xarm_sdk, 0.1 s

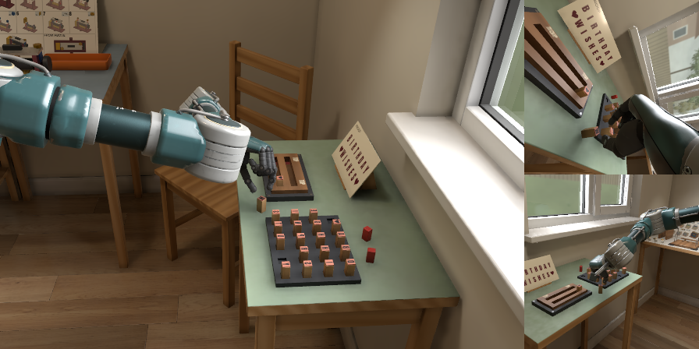R 550 -243 69, -20 -47 -86, 69 -69 22, 11, tips 15 28 124, 15 65 125, 7 44 74, -10 41 66, -21 39 60. Base. Camera -125 -894 687, 61 59 -53, 71 -71 3
arm.set_servo_cartesian([549.6, -243.1, 68.7, 165.8, 27.5, 38.2])
arm.set_gripper_position(97)
arm.move_thumb(15.1, 28.4, 124.2)
arm.move_index(14.9, 65.2, 125.4)
arm.move_middle(6.6, 43.6, 74.3)
arm.move_ring(-9.7, 40.6, 66.3)
arm.move_little(-21.0, 38.9, 59.6)
base.move(0.0, 0.0, 0.0)

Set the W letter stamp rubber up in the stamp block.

arm.set_servo_cartesian([548.9, -244.8, 68.2, 167.7, 21.1, 31.5])
arm.set_gripper_position(94)
arm.move_thumb(15.2, 28.2, 124.3)
arm.move_index(14.7, 64.9, 125.4)
arm.move_middle(6.5, 43.7, 74.5)
arm.move_ring(-9.7, 40.6, 66.5)
arm.move_little(-20.7, 38.9, 59.6)
base.move(0.1, 0.0, 0.0)
